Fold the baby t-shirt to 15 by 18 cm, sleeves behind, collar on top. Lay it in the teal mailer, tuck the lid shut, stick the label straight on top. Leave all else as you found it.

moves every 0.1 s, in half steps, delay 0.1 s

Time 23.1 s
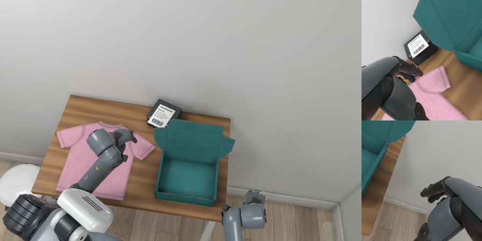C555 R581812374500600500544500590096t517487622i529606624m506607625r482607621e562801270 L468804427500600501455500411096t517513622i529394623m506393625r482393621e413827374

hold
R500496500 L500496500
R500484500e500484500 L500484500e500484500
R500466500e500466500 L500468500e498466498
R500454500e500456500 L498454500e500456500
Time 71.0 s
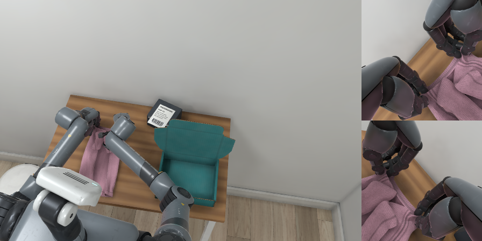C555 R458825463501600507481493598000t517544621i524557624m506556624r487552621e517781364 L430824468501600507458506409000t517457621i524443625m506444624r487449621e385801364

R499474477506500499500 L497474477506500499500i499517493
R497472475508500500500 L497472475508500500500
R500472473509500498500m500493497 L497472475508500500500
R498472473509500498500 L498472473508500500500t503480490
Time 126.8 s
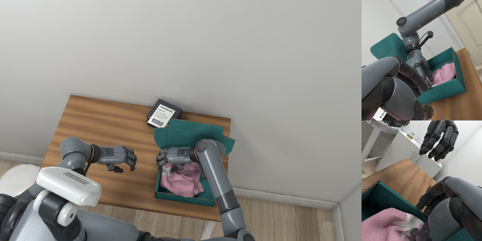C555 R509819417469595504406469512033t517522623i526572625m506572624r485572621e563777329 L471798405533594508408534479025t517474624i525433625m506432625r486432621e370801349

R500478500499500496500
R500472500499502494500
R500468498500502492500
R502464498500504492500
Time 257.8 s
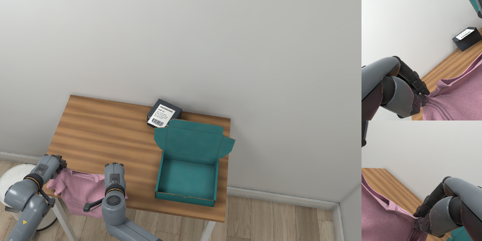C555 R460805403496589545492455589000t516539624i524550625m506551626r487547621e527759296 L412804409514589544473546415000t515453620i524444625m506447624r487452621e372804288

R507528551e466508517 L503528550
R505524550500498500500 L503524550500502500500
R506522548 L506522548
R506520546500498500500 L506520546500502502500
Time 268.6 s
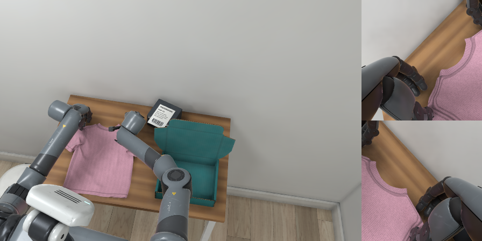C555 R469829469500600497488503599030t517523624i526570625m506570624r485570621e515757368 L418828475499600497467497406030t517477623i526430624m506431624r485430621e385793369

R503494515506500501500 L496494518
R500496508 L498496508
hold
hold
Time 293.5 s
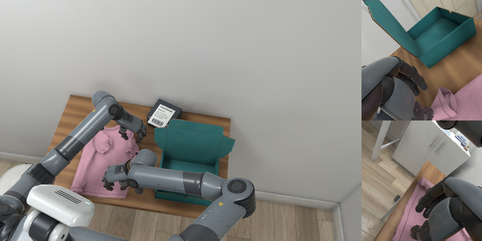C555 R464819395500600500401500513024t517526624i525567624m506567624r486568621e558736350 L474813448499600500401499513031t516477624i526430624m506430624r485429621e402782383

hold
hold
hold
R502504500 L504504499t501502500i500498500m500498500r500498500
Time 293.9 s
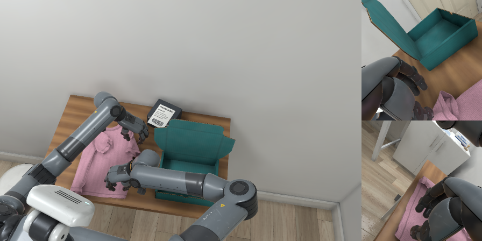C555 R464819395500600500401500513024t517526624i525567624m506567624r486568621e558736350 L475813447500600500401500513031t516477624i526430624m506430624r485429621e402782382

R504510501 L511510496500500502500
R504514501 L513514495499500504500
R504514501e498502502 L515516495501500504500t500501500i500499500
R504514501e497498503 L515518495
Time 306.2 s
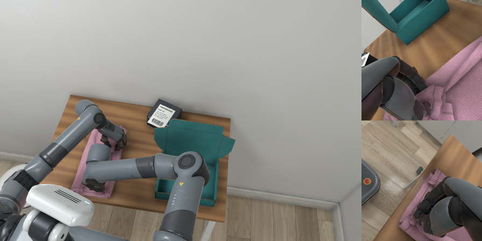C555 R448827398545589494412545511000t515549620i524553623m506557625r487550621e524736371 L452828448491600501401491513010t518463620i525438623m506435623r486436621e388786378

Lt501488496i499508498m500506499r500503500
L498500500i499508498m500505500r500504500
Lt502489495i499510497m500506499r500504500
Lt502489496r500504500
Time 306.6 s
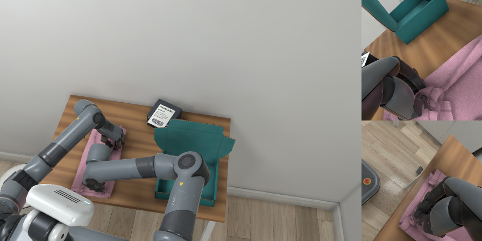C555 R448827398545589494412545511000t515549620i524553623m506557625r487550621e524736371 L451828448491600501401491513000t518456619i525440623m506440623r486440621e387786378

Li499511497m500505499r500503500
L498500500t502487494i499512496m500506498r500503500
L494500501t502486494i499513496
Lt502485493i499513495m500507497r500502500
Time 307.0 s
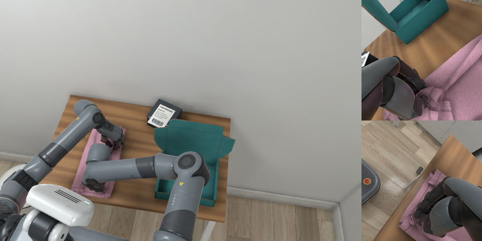C555 R448827398545589494412545511000t515549620i524553623m506557625r487550621e524736371 L451828448491600501401491513000t518456620i525441624m506442623r487443621e387786378

Lm500507498
Lt502484493i499514495
Lr500501500
Lt502483493m500507497
L498498500501500496500r500502500
R498500500 L496496499499500494500i499515494m500508497
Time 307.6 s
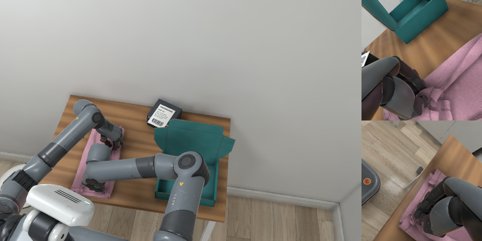C555 R448827398545589494412545511000t515549620i524553623m506557625r487550621e524736371 L451828448492600501401491513000t518456620i525441624m506442624r487445621e386786378

R494502501498500498500 L494494501500500492500t502483492
R494502501 L491494502500500490500
R494500501500500498500 L491494502498500489500t502482492
R494500501500500498500 L492494500498500489500i499516494
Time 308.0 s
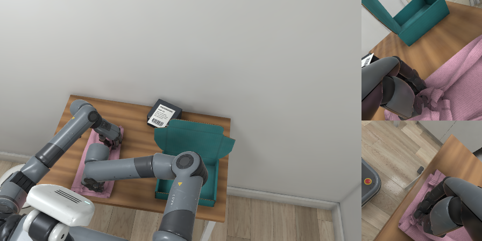C555 R447827398546589494412546511000t515549620i524553623m506557625r487550621e522736371 L449827448499600501401499513000t518456620i525441624m506442624r487446621e385786377

R494502501 L492494500499500487500r500501500
R494502501500500498500 L491494502499500487500m500509496
R494502499 L491494502498500489500
R496502499 L492496500498500489500
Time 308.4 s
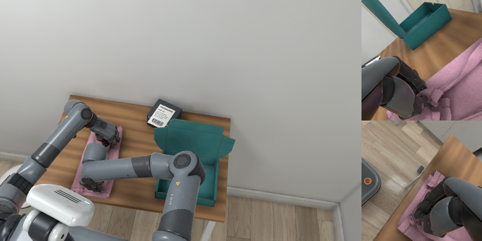C555 R446828398547588494413548511000t515549620i524553623m506557625r487550621e520736372 L448826448508600499401508513000t518456621i525441624m506442624r487447621e383787375

R496502501 L494496501498500491500
R496502501498500498500 L496496501499500494500
R498500500
hold
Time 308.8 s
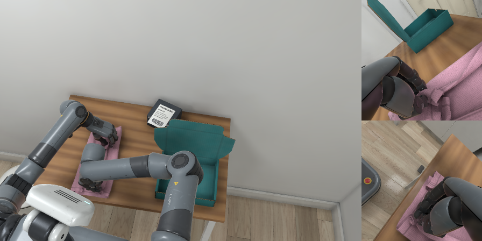C555 R445828398548587493413549511000t515549620i524553623m506557625r487550621e519737372 L447825449513599498402514513000t518456621i525441624m506443624r487447621e383788375

hold
hold
R500500500 L498502500499500496500
R498502500 L496504501500500492500
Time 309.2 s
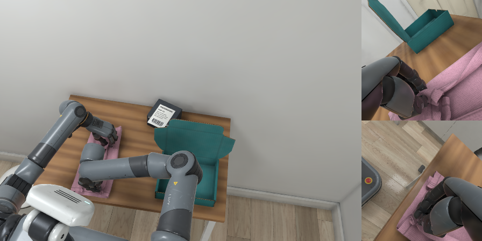C555 R445828398548587494413549511000t515549620i524553623m506557625r487550621e519737372 L447825449514599498402514513000t518456621i525441624m506443624r487447621e383788375

R496504501500500498500 L494508501498500491500
R496504501 L494508499498500489500
R496502499 L494506501500500490500
R496502499500500498500 L496504501500500492500
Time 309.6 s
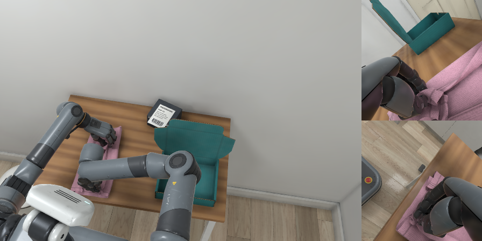C555 R444829398549587494414550511000t515549620i524553623m506557625r487550621e518737372 L446827449520598497403521513000t518456621i525441625m506443624r487447621e382788374

R498502500 L498502500
hold
L500500500
hold
R500500500500500502500i499488495
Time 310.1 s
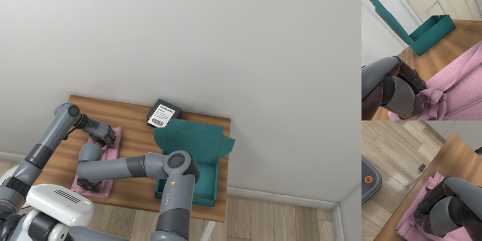C555 R444829398550586494414550511000t515549620i524553623m506557625r487550621e517737372 L445827449524597497404524513000t518456621i525441625m506443624r487447621e382789373

R498498502501500506500t504507496i500494497m500495497r500504500 L498500500500500502500t501490496i499511496m500504498r500497500
R494498501500500510500t502490502i501505500m500504499r499510500 L496498501501500504500t500506501i500500499m500496499r499490500
R494498501501500513500t500478504i501510501m500510500r499514500 L496498501501500506500t499517503i501493500m500491500
R494498501501500515500t500476504i501512501m500511500r499509500 L494498501500500508500t499519503i501491500m500490500r499489500
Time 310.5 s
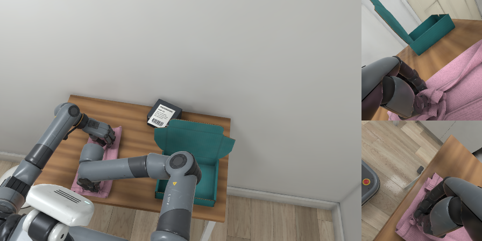C555 R443829398546589494412547511000t515549619i524554623m506558624r487554621e519738372 L445827449522597497403522513000t517456621i525441624m506441624r487444621e382789373

R492498500501500515500t501482503i501510501r499509500 L494498501500500508500t499516502r499493500
R492498500503500515500t501493501m500503500 L494496501500500508500t500506500m500497500
R492496500502500517500 L494496501502500509500t500501500i500499500
R492498500502500519500m500499500 L494496501502500509500m500501500
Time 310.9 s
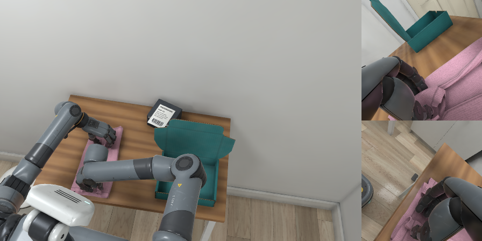C555 R441829399535594496407535512026t517525624i525567625m506568624r486567621e524740370 L443827449515599498402516512027t517475623i525432624m506432624r486433621e381788374

R493498503504500521500t500501500e526508491 L492496500502500511500
R492498500504500521500 L492496500502500511500
R492496500501500523500 L492496500502500511500
R490496500501500523500 L492496500500500510500
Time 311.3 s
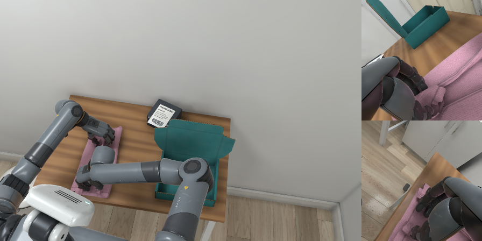C555 R439828399521598498403521512025t517526624i525567625m506567624r486568621e529742369 L441826449509600499401509513026t517474624i525432624m506432624r486433621e380787375

R496500501501500515500 L494498499500500508500
R500500500501500504500 L498500500
R500500500
hold
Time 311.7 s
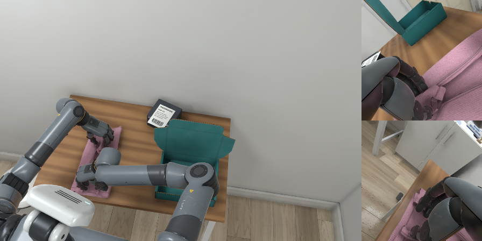C555 R437828399510599499401510512025t517526624i525567625m506567624r486568621e533744367 L440825449503600500401503513026t517474624i525432624m506433624r486433621e380786375

hold
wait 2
R498500500500500502500t500498500i500502500m500502500r500502500 L502500498t500502500i500498500m500498500r500498500
R496498499 L506500499500500502500
R498498500501500504500 L506498499i500499500
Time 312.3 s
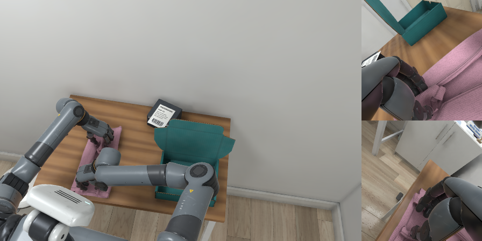C555 R436828399510600498401510512026t517525624i525568625m506568624r485569621e533744367 L440826449503600500401503513027t517475624i526431624m506432624r486432621e380786376

R498498500 L506498499499500504500
R498496500501500504500 L506498499501500504500
R498494502501500504500 L506498499
R500492500501500504500 L504496499
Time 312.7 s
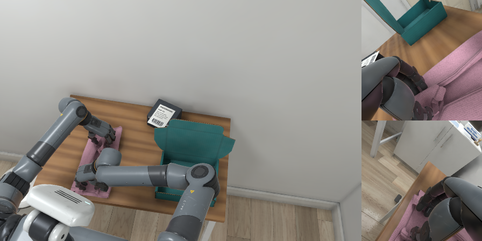C555 R436827399507600499401507513029t517524624i526569625m506569624r485570621e534745366 L442825449500600500401500513029t516476624i526431624m506431624r485431621e381786376

R500490500 L502494500
R502488500499502504500 L500490500500498502500
R505482503499504504500 L498484502
R509476506501506504500 L498478502500496500500
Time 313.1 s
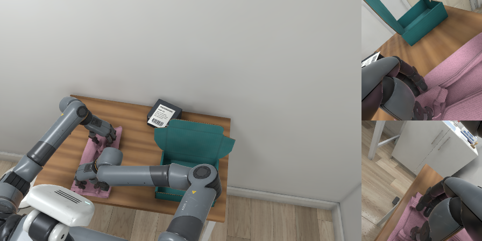C555 R436825399504600499401504513029t517524624i526569625m506569624r485570621e535745366 L442824449500600500401500512029t516476624i526431624m506431624r485431621e381786376

R511470506501508504500 L498472502500494500500
R512468509501510504500 L497470503500492500500
R514470511500512502500 L497470505500492500500
R515476514500514502500 L495478505500490500500
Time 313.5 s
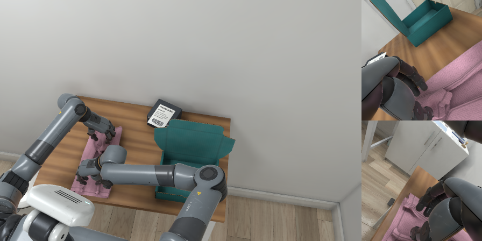C555 R438819401501600500402501519029t517524624i526569625m506569624r485570621e539743364 L441818450500600500400500508029t516476624i526431624m506431624r485431621e380785377

R515480516500514502500 L494484507500488500500
R516484522500516500500 L492488508500486500500
R520488529500520500500e509490496 L489490512500482500500
R523490538500522500500 L486494515500478500500
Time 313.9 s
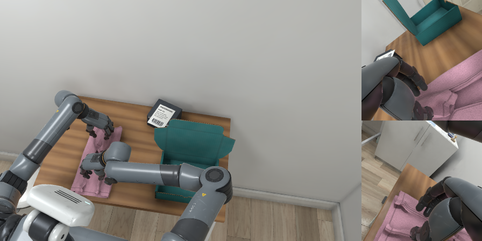C555 R442814405500600500405500532029t517524624i526569625m506569624r485570621e543740362 L440814452500600500400500497029t516476624i526431624m506431624r485431621e378785376

R525490544500526500500 L484494517500474500500
R528492551500530500500 L481494520500470500500
R530492558500530500500 L479494522500466500500
R530492562500532500500 L479494522502464500500
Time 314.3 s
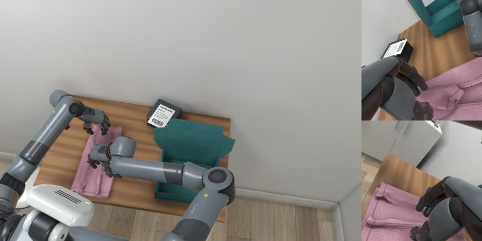C555 R447812414500600500413500548029t517524624i526569625m506569624r485570621e544741361 L437813455500600500402500479029t516476624i526431624m506431624r485431621e377786375

R529494564502534500500 L479496522502464500500
R527496563502532500500 L479498522500466500500
R525494563500532500500 L483498521500466500500
R522496560500530500500e481500512 L488498520500468500500
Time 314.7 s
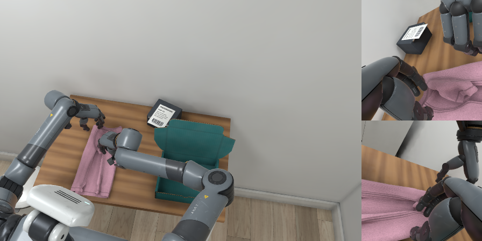C555 R454811430500600500429500571029t517524624i526569625m506569624r485570621e543743362 L431812461500600500413500450029t516476624i526431624m506431624r485431621e376788372

R516498557500528498500 L490498518500470500500
R511498552502526498500 L493498515500474500500
R509500545502522500500 L497500512502476500500
R508502541500520500500 L498502510502478502500
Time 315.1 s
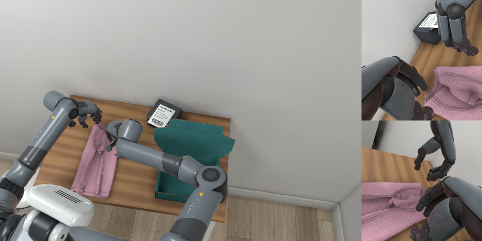C555 R458811442500600500446500584029t517524624i526569625m506569624r485570621e538744364 L429811465501600500426500432029t516476624i526431624m506431624r485431621e377789372

R506502540500520500500 L500502508500480502500
R502504537502518500500 L500504508500482500500
R503506535502518500500 L500506508500484500500
R503508533500516500500 L501506506500484500500
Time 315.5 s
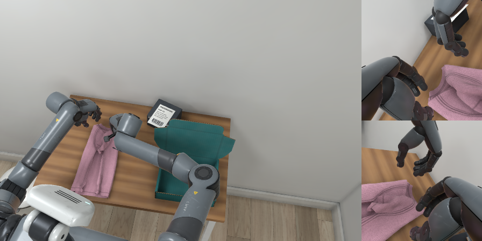C555 R459811451500600500459500591029t517524624i526569625m506569624r485570621e532746367 L429812467500600500438500422029t516476624i526431624m506431624r485431621e379790371

R501510533500516500500 L501504506502484500500
R499510531502514500500 L501506506500486500500
R500510529502512498500 L501508506500488500500
R498510526500512498500 L501508504500488500500
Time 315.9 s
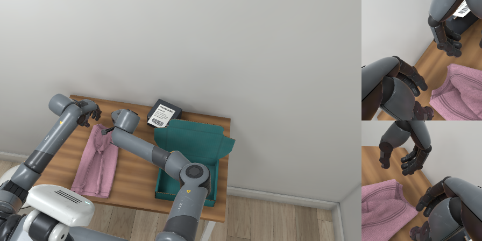C555 R459813458500600500469500595029t517524624i526569625m506569624r485570621e526748369 L429813469500600500447500415029t516476624i526431624m506431624r485431621e380791371

R499512524500512500500 L499508504500490500500
R498510520500510500500 L499506504500490500500
R496510518500508500500 L502506502500490500500
R496510518502508500500 L502506502502492502500
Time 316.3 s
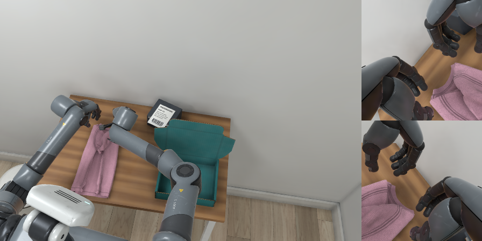C555 R459816463500600499477501597029t517524624i526569625m506569624r485570621e519750370 L429815470500600500454500411029t516476624i526431624m506431624r485431621e382792370

R497508516502508500500 L500506502500494500500
R498504508 L500504500500498500500
hold
R500500500
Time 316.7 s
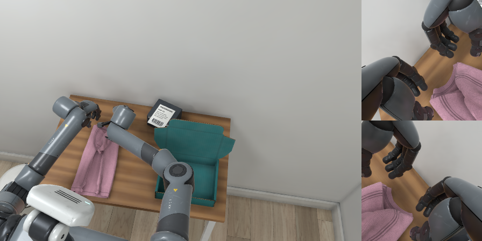C555 R458817466500600500481500598029t517524624i526569625m506569624r485570621e516751370 L429816470500600500457500410029t516476624i526431624m506431624r485431621e382792370

L500498500
hold
hold
R498506502 L502506502
R497510505 L503510503
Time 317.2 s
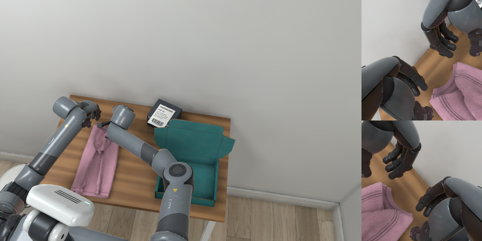C555 R458817466500600500481500598029t517524624i526569625m506569624r485570621e516751370 L429816470500600500457500410029t516476624i526431624m506431624r485431621e382792370

R496514507 L503514503
R496516507500498500500 L503516505
R496520507 L503518505500502500500
R496520509 L503520505
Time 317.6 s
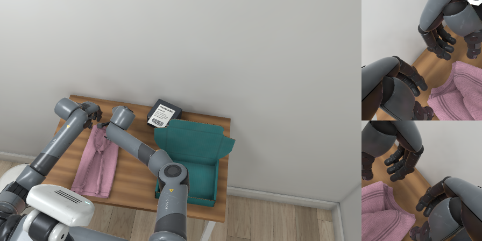C555 R457822468500600500480500598029t517524624i526569625m506569624r485570621e511753370 L430820471500600500456500410029t516476624i526431624m506431624r485431621e383792370

R494520507500498500500 L503522503
R497520505 L503522503
R499520504 L502520502
R497520503 L502518502
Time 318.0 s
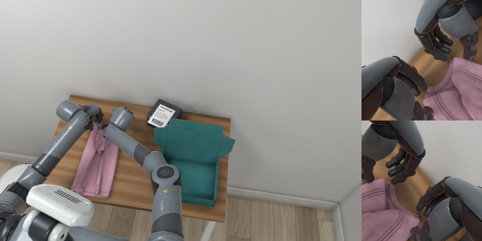C555 R457825469500600500479500598029t517524624i526569625m506569624r485570621e507755370 L431825472500600500456500410029t516476624i526431624m506431624r485431621e384792370

R500520502 L500520500
R500518500 L500518500
R500516500 L500516500
R498516500 L500514500
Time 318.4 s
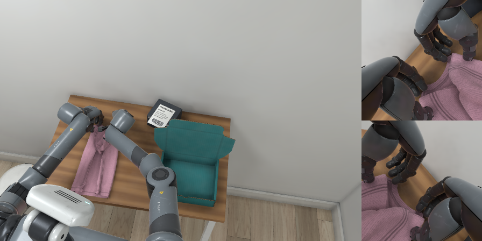C555 R456830470500600500479500598029t517524624i526569625m506569624r485570621e503757369 L431829472500600500456500410029t516476624i526431624m506431624r485431621e384793370

R500514500 L500512500
R498510500 L500510500
R500508500
hold
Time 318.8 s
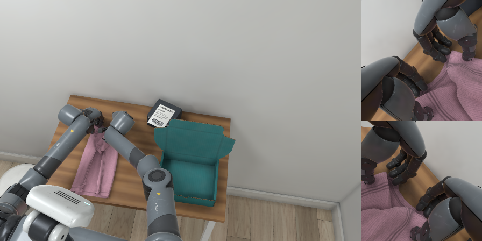C555 R456831470500600500479500598029t516524624i526569625m506569624r485570621e500758369 L431831472500600500456500410029t516476623i526431624m506431624r485431621e385793369

hold
hold
R500506500t501505500i500495500m500495500r500495500 Lt500495500i500504500m500505500r500505500
Rt501511498i500495499m500498499r501494500 L500504500
R500506500t502521494i499490497m500495498 Li500504500
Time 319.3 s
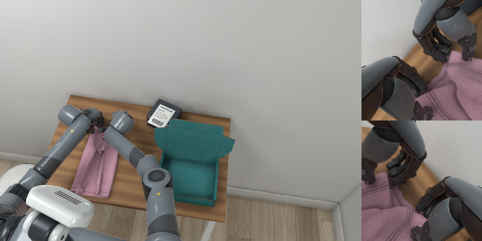C555 R456831470500600500480500598025t516525624i525567625m506567624r486568621e501758369 L431831472500600500456500410026t516475624i525432624m506433625r486433621e385793369

Rt503526492i499488496m500494498r500495500 Lt501494499r500504500
Rt502516495i499492498m500495499 Lt502485496i499507498m500503499r500504500
Rt501506499 Lt502480494i499510497m500505498
Rt501506498i500494499m500497500r500497500 Lt502483494i499510497m500505498r500503500
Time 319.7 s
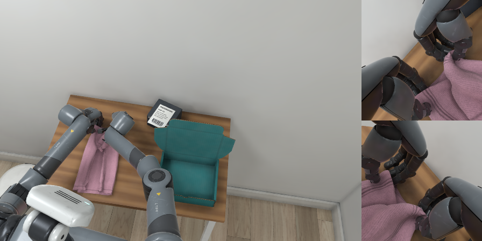C555 R456832470500600500479500598001t518543620i525560623m506562623r486562621e501759369 L431831472500600500456500410006t518461621i525440623m506438624r486439621e385793369

Rt502512495i499491497m500495499 Lt502484493i499510497m500506498
R500500498i499490497m500494499r500497500 L500500498t502486494m500505498r500502500
Lt502487495m500505499r500502500
Rt501510496i499492498r500498500 Lt502488495r500502500
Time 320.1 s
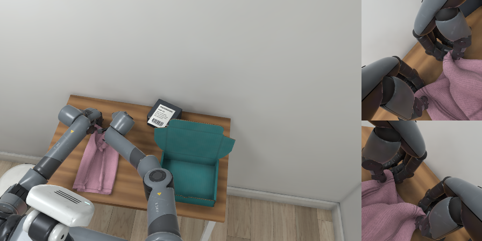C555 R456832470500600500480500598000t518543620i525559623m506560623r486559621e502759369 L431831472500600500456500410000t518457620i525441623m506441623r486441621e385793369

Rt501508497m500497499r500498500 Lt501490496r500502500
Rt501507498i499493498 Lt501492497i499508498r500502500
Lt501491497
Rt502516493i499488496m500495498r500499500 L500500500t502485494i499512496m500506498r500502500
Rt502518492i499487495m500494498 Lt502483493i499513496m500506498
Ri499486495 Lt502482492i499513495m500507498
Rm500494498r500499500 Li499514495r500501500
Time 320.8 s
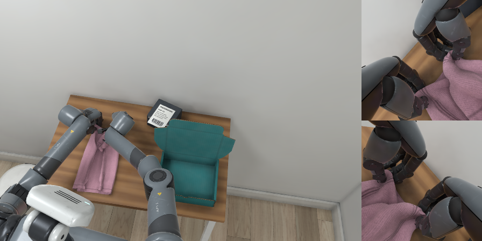C555 R456832470500600500480500598000t517544621i525559624m506559624r487555621e502759369 L431831472500600500456500410000t517457621i525442624m506442624r487446621e385793369

Rt503518492m500493498 Lt503482492r500502500
Ri499485495r500499500 Lm500508497
Rr500499500 Lt503481492
R500496498t503519491i499484494m500493497r500498500e510492502 L498496498t503481491i499515494
R501490494502500498500m500492497e525488506 L499490496502502498500
R500484492504500499500t503520491 L500484492504500499500t503481491m500508496r500501500
R500480490506500499500 L498480489506500499500
